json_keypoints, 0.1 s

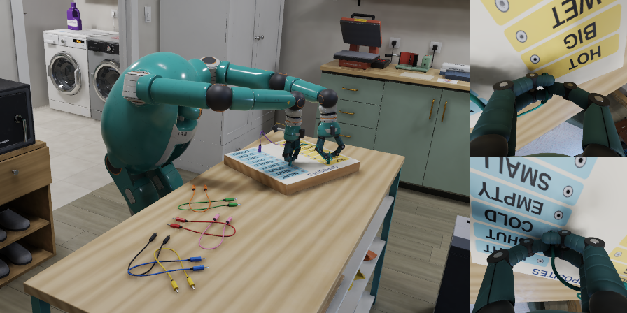R 582 37 64, 2 0 -100, -2 100 0, 0, tips 0 -8 127, 12 -1 126, -12 -1 127. L 698 155 68, 16 -1 -99, 74 66 11, 0, tips 0 8 129, 12 0 130, -12 -1 128. Base. Camera 1200 -1539 705, -45 82 -35, 87 49 6
{"right": {"points": [580.4, 36.8, 184.3, 582.4, 27.2, 64.3, 581.9, 47.2, 64.4], "thumb": [0.0, -7.5, 127.3], "index": [11.5, -1.0, 126.2], "middle": [-11.5, -0.9, 127.1]}, "left": {"points": [678.9, 156.8, 186.5, 705.8, 162.1, 69.2, 691.0, 148.8, 67.0], "thumb": [0.0, 7.6, 128.5], "index": [11.5, -0.1, 129.6], "middle": [-11.5, -0.9, 128.3]}, "base": [0.0, 0.0, 0.000]}

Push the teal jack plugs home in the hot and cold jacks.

{"right": {"points": [580.6, 38.6, 169.3, 581.7, 27.9, 49.4, 581.3, 47.9, 49.3], "thumb": [0.0, -5.3, 127.9], "index": [11.5, 1.5, 129.3], "middle": [-11.5, 1.1, 129.4]}, "left": {"points": [679.3, 156.3, 187.1, 705.9, 161.4, 69.7, 691.1, 148.1, 67.5], "thumb": [0.0, 3.8, 126.8], "index": [11.5, 1.9, 128.6], "middle": [-11.5, -0.4, 128.7]}, "base": [0.1, 0.1, 0.000]}
